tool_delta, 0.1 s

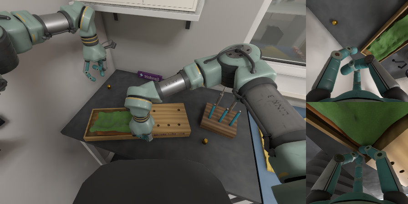R -41 535 285, 0 100 1, 98 0 18, 0, tips 0 -1 146, 15 4 148, -2 7 142. L -239 386 524, 0 100 0, 95 0 -33, 35, tips 0 -28 102, 7 -4 147, -36 -20 146. Base. Head -1 47. Camera 565, 0 74 67, 100 0 0

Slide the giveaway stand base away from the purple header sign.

R492495500501498499543t500530475i457480461m528478470 L499500500500500500499t500500499i500500500m500499501 B500500500
